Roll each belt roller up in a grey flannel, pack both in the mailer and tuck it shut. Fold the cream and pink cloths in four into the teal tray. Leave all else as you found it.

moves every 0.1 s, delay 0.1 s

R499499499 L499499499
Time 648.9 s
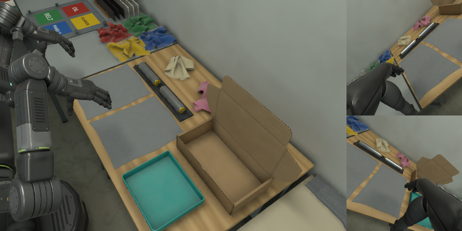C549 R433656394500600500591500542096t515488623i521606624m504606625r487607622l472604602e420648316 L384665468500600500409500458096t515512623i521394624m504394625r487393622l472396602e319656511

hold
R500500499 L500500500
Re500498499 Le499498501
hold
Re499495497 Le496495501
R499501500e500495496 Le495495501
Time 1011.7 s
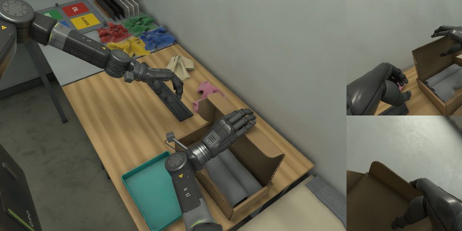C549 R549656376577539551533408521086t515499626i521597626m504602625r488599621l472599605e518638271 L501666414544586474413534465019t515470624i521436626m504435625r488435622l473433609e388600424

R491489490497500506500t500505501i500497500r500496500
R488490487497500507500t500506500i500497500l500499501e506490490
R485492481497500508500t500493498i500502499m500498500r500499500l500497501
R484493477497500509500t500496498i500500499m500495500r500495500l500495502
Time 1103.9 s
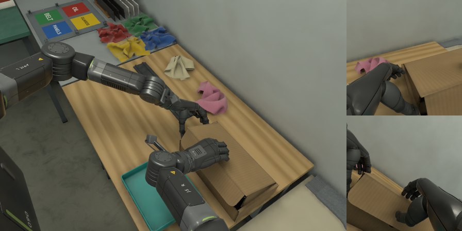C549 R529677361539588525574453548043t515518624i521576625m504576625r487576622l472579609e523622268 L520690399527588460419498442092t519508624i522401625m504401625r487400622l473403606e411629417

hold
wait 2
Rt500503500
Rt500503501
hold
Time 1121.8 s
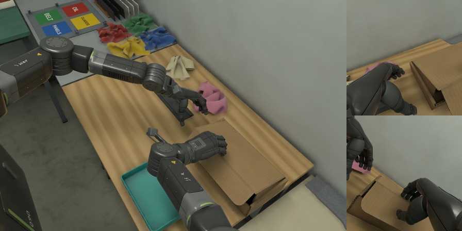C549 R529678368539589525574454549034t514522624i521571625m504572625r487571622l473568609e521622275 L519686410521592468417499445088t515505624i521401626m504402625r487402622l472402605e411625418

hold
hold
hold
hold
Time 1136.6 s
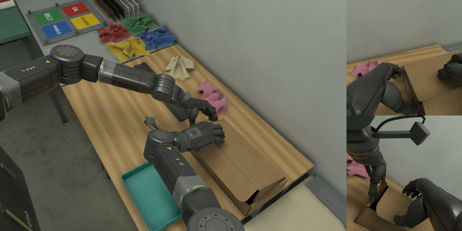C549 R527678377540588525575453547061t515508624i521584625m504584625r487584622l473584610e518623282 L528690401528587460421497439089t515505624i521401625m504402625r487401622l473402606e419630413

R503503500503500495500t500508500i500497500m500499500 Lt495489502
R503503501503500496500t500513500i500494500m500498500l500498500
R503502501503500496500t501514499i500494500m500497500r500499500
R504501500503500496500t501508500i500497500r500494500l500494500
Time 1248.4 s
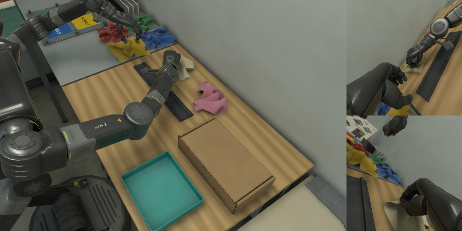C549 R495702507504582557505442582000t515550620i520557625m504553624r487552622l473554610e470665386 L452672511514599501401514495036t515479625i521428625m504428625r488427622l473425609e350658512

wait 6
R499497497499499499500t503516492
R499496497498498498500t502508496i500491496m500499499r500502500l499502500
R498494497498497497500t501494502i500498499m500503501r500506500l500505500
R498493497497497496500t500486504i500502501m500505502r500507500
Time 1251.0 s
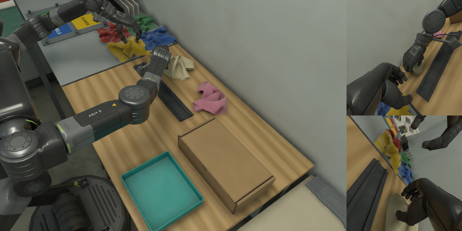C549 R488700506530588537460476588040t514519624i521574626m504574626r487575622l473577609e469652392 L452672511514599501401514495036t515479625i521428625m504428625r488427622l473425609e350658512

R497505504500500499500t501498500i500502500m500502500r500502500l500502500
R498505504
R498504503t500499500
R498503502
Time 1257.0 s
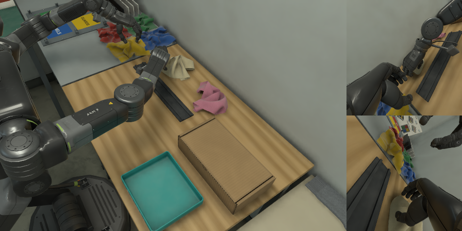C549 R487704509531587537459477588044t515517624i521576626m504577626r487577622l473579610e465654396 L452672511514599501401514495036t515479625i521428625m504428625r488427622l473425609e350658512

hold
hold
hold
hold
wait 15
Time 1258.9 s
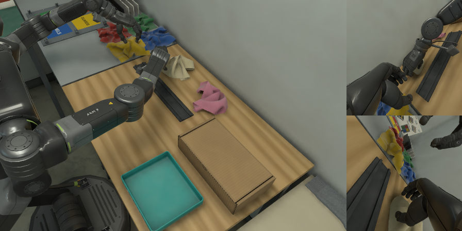C549 R487704509531587537459477588044t515517624i521576626m504577626r487577622l473579610e465654396 L452672511514599501401514495036t515479625i521428625m504428625r488427622l473425609e350658512

hold
hold
hold
hold
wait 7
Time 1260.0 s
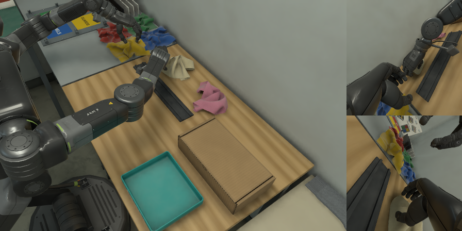C549 R487704509531587537459477588044t515517624i521576626m504577626r487577622l473579610e465654396 L452672511514599501401514495036t515479625i521428625m504428625r488427622l473425609e350658512

hold
hold
hold
hold
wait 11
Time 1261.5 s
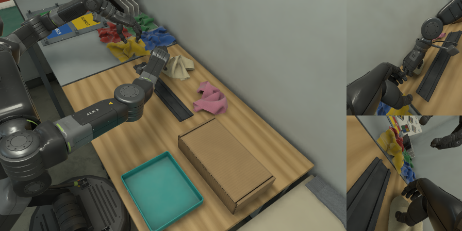C549 R487704509531587537459477588044t515517624i521576626m504577626r487577622l473579610e465654396 L452672511514599501401514495036t515479625i521428625m504428625r488427622l473425609e350658512

hold
hold
hold
hold
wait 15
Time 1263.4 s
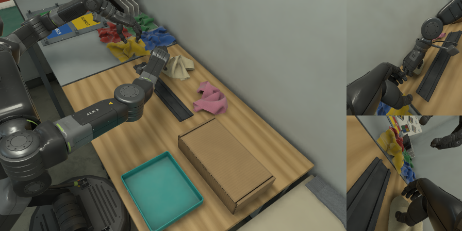C549 R487704509531587537459477588044t515517624i521576626m504577626r487577622l473579610e465654396 L452672511514599501401514495036t515479625i521428625m504428625r488427622l473425609e350658512

R499499499t500502500i500497500m500499500r500497500l500498500
R499500499t500508499i500495499m500497499r500495500l500495500
R498500499t500505500m500495500l500497500
R498500499t500507499i500495499m500497499r500495500l500494500
R498500500t500499500i500499500m500499500r500498500l500499500
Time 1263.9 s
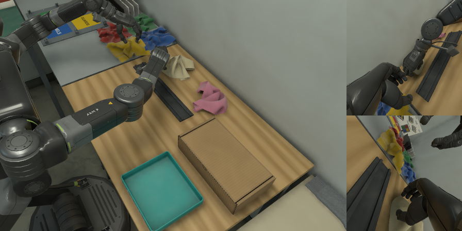C549 R487704509531587537459477588034t515523624i521572625m504573625r487572622l473575610e464655397 L452672511514599501401514495036t515479625i521428625m504428625r488427622l473425609e350658512

R498500500t500503500i500497500m500495500r500495500l500496500
R498500499500500501500i500497501m500496501l500496500
R498500499m500495500r500495500
R498500500t500503500i500496500m500495500r500496500l500495500
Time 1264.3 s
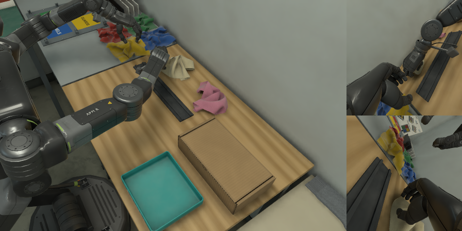C549 R487705510530588537460477588028t515526624i521568625m504569626r487567622l472570610e463655398 L452672511514599501401514495036t515479625i521428625m504428625r488427622l473425609e350658512

R498500500i500496500m500495500
Rt499503501
Rt500501500i500499500m500499500
R499498498t500508498i500495499m500497499r500498500l500497500
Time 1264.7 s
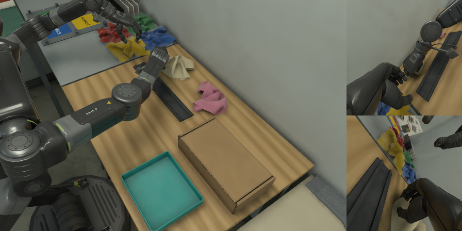C549 R486705511530588537459477588020t515528624i521564626m504564626r487564622l472566610e462656398 L452672511514599501401514495036t515479625i521428625m504428625r488427622l473425609e350658512

Rt500504500i500497500m500498500
Rt500506499i500496499m500498499
Rt500498501i501500500m500499500
R499499498t500501500i500498500r500497500l500498500
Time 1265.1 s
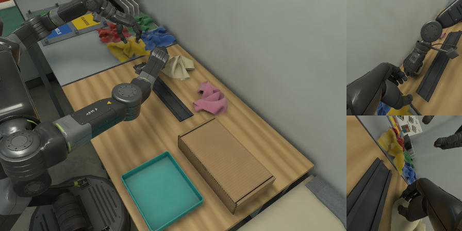C549 R486705511530588537459477588011t515534624i521560625m504561625r487562622l472563610e462656398 L452672511514599501401514495036t515479625i521428625m504428625r488427622l473425609e350658512

Rt501507498i500495499m500498500
Rt500500501i500501500m500500501
Rt500506498i500498499m500498499
Rt499497501i500502501m500499500
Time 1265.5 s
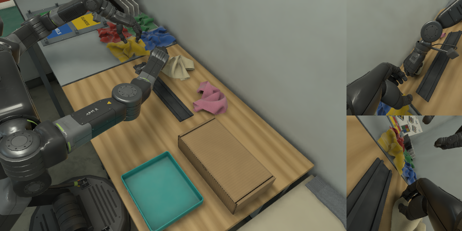C549 R486705511530588537460477588008t516536624i521559625m504560625r487559622l472562610e462656398 L452672511514599501401514495036t515479625i521428625m504428625r488427622l473425609e350658512

Rt500501499i500499500r500496500l500495500
Rt500504499i500497500m500499500
Rt501510497i500495498m500497499r500496500
Rt501511497i499494498
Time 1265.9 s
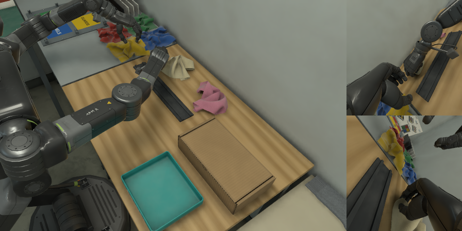C549 R486705511530588537460477588001t516541622i521556624m504558625r487556622l472557610e462656398 L452672511514599501401514495036t515479625i521428625m504428625r488427622l473425609e350658512

R499499498t502515494i499492497m500495498
Rt502517492i499490496m500495498r500499500l500499500
Rt503522489i500486494m500494497r500499500
R499499498t503521489m500495498r500498500l500499500
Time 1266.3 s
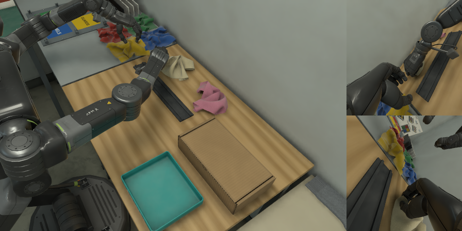C549 R486706511530588537460477588000t516545621i521556624m504555623r487554622l472556610e462656398 L452672511514599501401514495036t515479625i521428625m504428625r488427622l473425609e350658512

Ri499485494l500499500
Rt503520490m501495498l500499500
R499498498i498485494m501495498r500499500l500498500
Rt503520490i498484494
Rm500494498r500499500
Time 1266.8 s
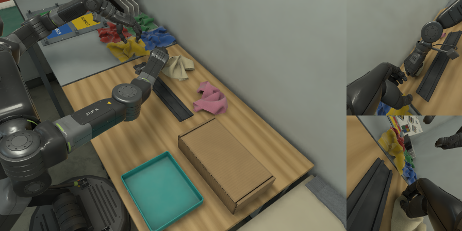C549 R486706510530588537460477588000t516547621i522556625m504554623r487552622l472554610e463656398 L452672511514599501401514495036t515479625i521428625m504428625r488427622l473425609e350658512

Rt503521489
Ri500483493r500499500l500499500
Rt504522489m501494498r500499500
hold
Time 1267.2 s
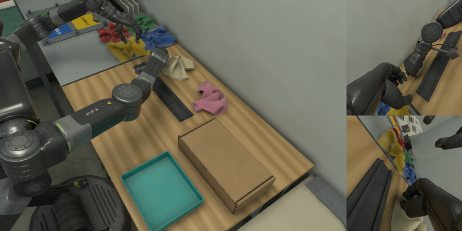C549 R486706510530588537460477588000t516547621i522556625m503554624r487551622l472553610e463656398 L452672511514599501401514495036t515479625i521428625m504428625r488427622l473425609e350658512

Rr500499500l500499500
Rt502522488m501494497r500499500
Ri496482493
Rr500499500
Rl500499500
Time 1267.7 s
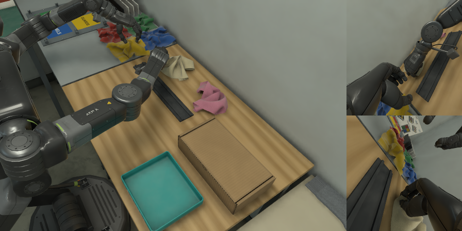C549 R486706510530588537460477588000t517547621i526555626m504553624r487550622l472552610e463656398 L452672511514599501401514495036t515479625i521428625m504428625r488427622l473425609e350658512

Rm500493497r500499500
hold
hold
Rt502523488
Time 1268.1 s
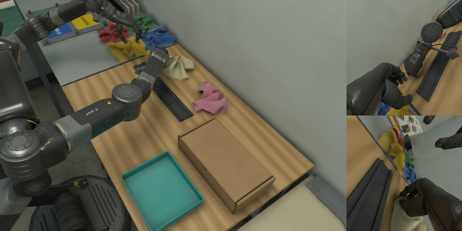C549 R486706510530588537459477588000t517548621i527555626m504552624r487549622l472551610e463656398 L452672511514599501401514495036t515479625i521428625m504428625r488427622l473425609e350658512

hold
Rr500499500l500499500
hold
hold
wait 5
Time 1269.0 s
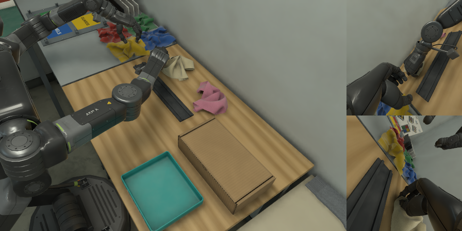C549 R486706510530588537459477588000t517548621i527555626m504552624r487548622l472550610e463656398 L452672511514599501401514495036t515479625i521428625m504428625r488427622l473425609e350658512

hold
hold
hold
hold
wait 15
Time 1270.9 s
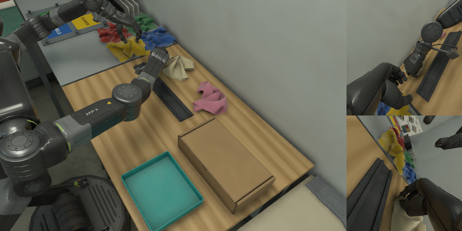C549 R486706510530588537459477588000t517548621i527555626m504552624r487548622l472550610e463656398 L452672511514599501401514495036t515479625i521428625m504428625r488427622l473425609e350658512

hold
hold
hold
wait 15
R500493498501501502500
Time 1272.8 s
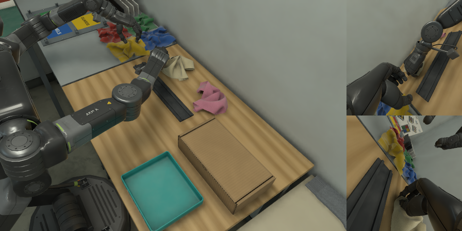C549 R486706510530588537459477588000t517548621i527555626m504552624r487548622l472550610e463656398 L452672511514599501401514495036t515479625i521428625m504428625r488427622l473425609e350658512

R502488497501503503500
R504482497501504505500
R504479497502504506500e505488498
R505476497502504507500e506486498 L500499499
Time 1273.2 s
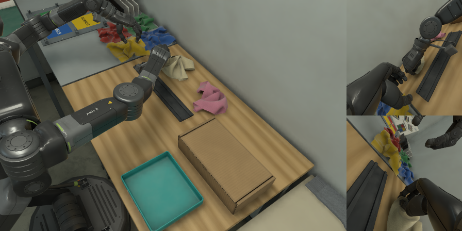C549 R487700510526589537465472590000t517548621i527555626m504552624r487548622l472550610e465652397 L452672511514599501401514495036t515479625i521428625m504428625r488427622l473425609e350658512

R506476496502505507500e506488497
R507476495502505508500
R508476495502506507500 L501498499501500499500
R509478494502506507500
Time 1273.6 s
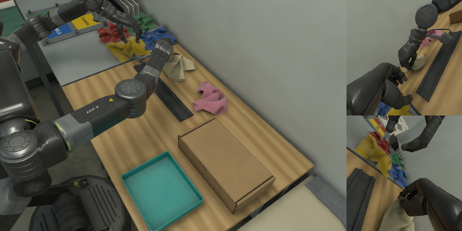C549 R490690509520590538476467591000t517548621i527555626m504552624r487548622l472550610e468647394 L453672511514599501401514495036t515479625i521428625m504428625r488427622l473425609e350658512

R510479492502506507500 L502499498
R513478489502507507500 L503499498500499500500
R516477487503508507500 L504500497500498499500
R517477486503508507500 L505500497500497499500
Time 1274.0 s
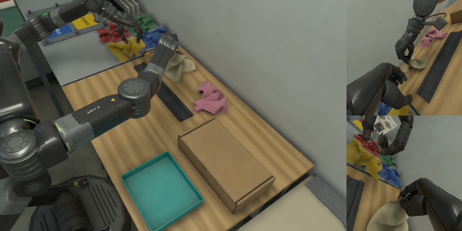C549 R495682506514591539488462592000t517548621i527555626m504552624r487548622l472550610e472643390 L454672511515599501401515493036t515479625i521428625m504428625r488427622l473425609e351659512

R518479484503508506500 L505501496
R518481483503509506500e512484484 L506501496500497500500
R519483482502509506500 L507502496500497500500
R519486482502509505500 L508502496500497499500
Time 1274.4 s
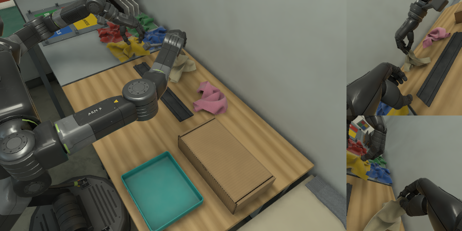C549 R503674500511591541504458591000t517548621i527555626m504552624r487548622l472550610e478637383 L457674510515599502402515489036t515479625i521428625m504428625r488427622l473425609e354659511

R519490481501509503500 L509502496501496499500
R519494480501509502500 L511503495501495499500
R518496479501509502500 L515504493500495499500m500499500
R520497477501510502500 L520506491500494500500
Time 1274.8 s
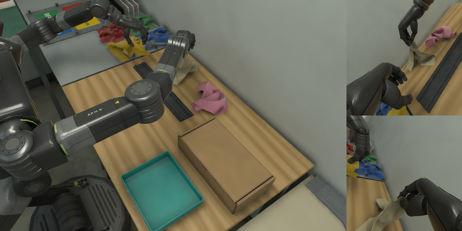C549 R511672492513590541517457589000t517548621i527555626m504552624r487548622l472550610e482632375 L462675509516599503403517483036t515479625i521428625m504428625r488427622l473425609e358661511

R521496476501511502500e504479484 L524508490500493500500
R522497475500511502500e502478486 L527509489501492499500
R520497475500510502500e502481489 L527510489501492499500t500501500i500499500r500499500l500499500
R519498477500509501500 L526509490501493499500
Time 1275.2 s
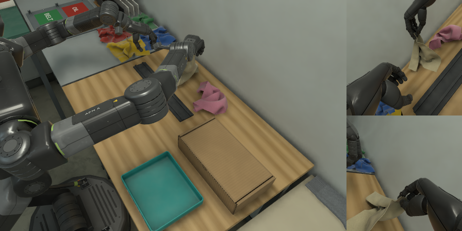C549 R521671482516590539532457585000t517548621i527555626m504552624r487548622l472550610e483623369 L473680505516599505405517473037t515479625i521428625m504427625r488427622l473425609e369664508

R516498479500508501500e502491490 L524508490500494499500
R513498483500507501500e502496490 L519506492500494499500
R508498488500505501500e503502493 L513504494
R504499493500503500500 L507502496501498500500
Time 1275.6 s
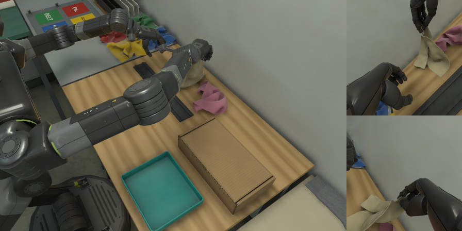C549 R527670475519591538541458581000t517548621i527555626m504552624r487548622l472550610e484620364 L481683502516598506408518465038t515480625i521427625m504427625r487426622l473424609e377665505

hold
hold
hold
hold
hold
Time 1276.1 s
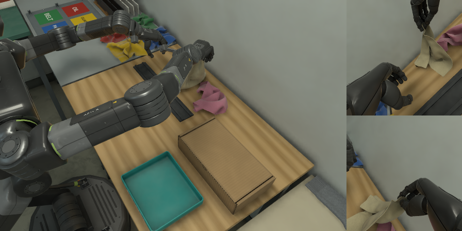C549 R528670475520591538541458581000t517548621i527555626m504552624r487548622l472550610e484620364 L482683502516598507408518465038t515480625i521427625m504427625r487426622l473424609e378665504

hold
R498500499
hold
hold
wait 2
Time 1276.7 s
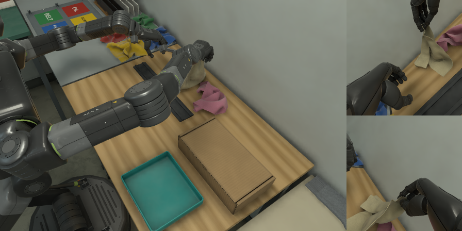C549 R527671475520591538541458581000t517548621i527555626m504552624r487548622l472550610e484621364 L482683502516598507408518465038t515480625i521427625m504427625r487426622l473424609e378665504

hold
hold
hold
hold
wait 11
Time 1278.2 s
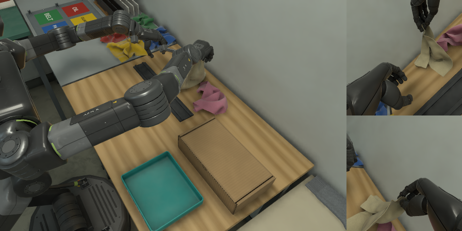C549 R527671475520591538541458581000t517548621i527555626m504552624r487548622l472550610e484621364 L482683502516598507408518465038t515480625i521427625m504427625r487426622l473424609e378665504

hold
hold
hold
hold
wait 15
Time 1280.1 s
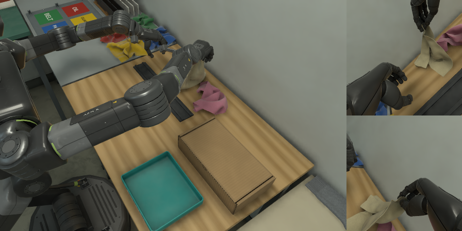C549 R527671475520591538541458581000t517548621i527555626m504552624r487548622l472550610e484621364 L482683502516598507408518465038t515480625i521427625m504427625r487426622l473424609e378665504

hold
hold
hold
hold
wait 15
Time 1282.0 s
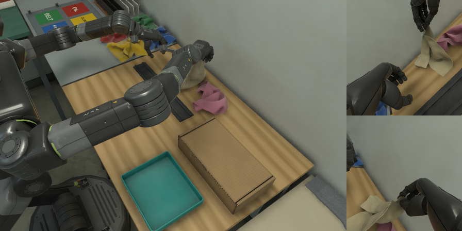C549 R527671475520591538541458581000t517548621i527555626m504552624r487548622l472550610e484621364 L482683502516598507408518465038t515480625i521427625m504427625r487426622l473424609e378665504

hold
hold
hold
hold
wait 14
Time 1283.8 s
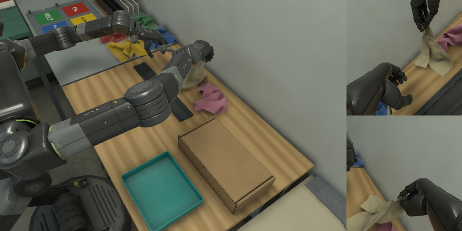C549 R527671475520591538541458581000t517548621i527555626m504552624r487548622l472550610e484621364 L482683502516598507408518465038t515480625i521427625m504427625r487426622l473424609e378665504

hold
hold
hold
hold
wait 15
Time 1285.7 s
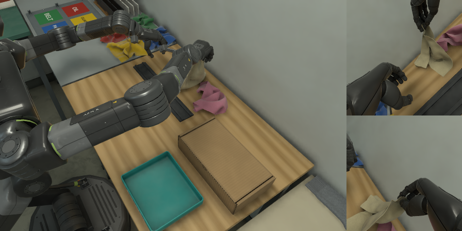C549 R527671475520591538541458581000t517548621i527555626m504552624r487548622l472550610e484621364 L482683502516598507408518465038t515480625i521427625m504427625r487426622l473424609e378665504

hold
hold
hold
hold
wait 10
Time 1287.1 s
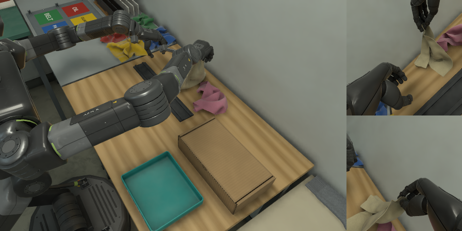C549 R527671475520591538541458581000t517548621i527555626m504552624r487548622l472550610e484621364 L482683502516598507408518465038t515480625i521427625m504427625r487426622l473424609e378665504

hold
hold
hold
hold
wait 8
